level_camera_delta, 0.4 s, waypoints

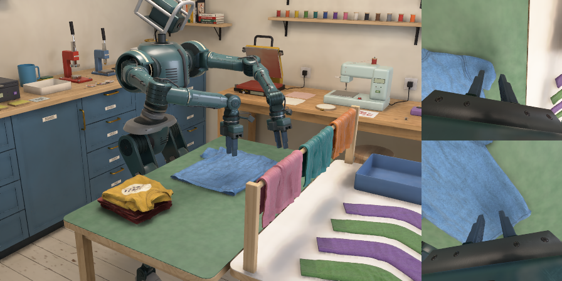R 88 633 1660, 3 100 -6, 47 -6 -88, 32. L 315 647 1777, 18 97 -17, 51 -24 -82, 32. Base. Camera 1534, 0 33 94, 100 0 0

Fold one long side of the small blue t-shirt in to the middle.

R503539362506443504500 L506522479490452500500 B500500500
